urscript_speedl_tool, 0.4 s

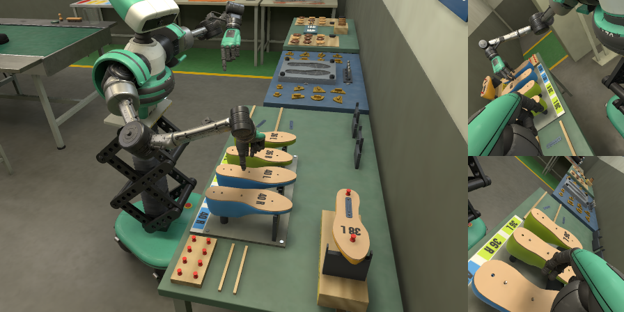R 23 626 902, 2 100 1, 27 -1 96, 58, tips 15 10 124, 24 83 125, 6 83 125, -10 40 66, -21 39 60. L -39 499 1426, 1 100 -1, 20 1 98, 71, tips 15 12 123, 16 -104 124, 6 -43 74, -10 -40 66, -21 -39 59. Base. Camera 802, -2 56 83, 100 3 0

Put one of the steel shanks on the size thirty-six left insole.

speedl(in_tool([0.000, 0.000, 0.000, 0.00, 0.00, 0.00]), a=5) # right
rq_move(101) # right
set_thumb([0.000, 0.000, 0.000]) # right
set_index([0.000, 0.000, 0.000]) # right
set_middle([0.000, 0.000, 0.000]) # right
set_ring([0.000, 0.000, 0.000]) # right
set_little([0.000, 0.000, 0.000]) # right
speedl(in_tool([-0.069, 0.025, 0.052, -0.01, 0.00, -0.41]), a=5) # left
rq_move(130) # left
set_thumb([0.000, -0.045, -0.006]) # left
set_index([-0.001, 0.040, 0.005]) # left
set_middle([0.000, 0.000, 0.000]) # left
set_ring([0.000, 0.000, 0.000]) # left
set_little([0.000, 0.000, 0.000]) # left
set_base([0.000, 0.000, 0.000])
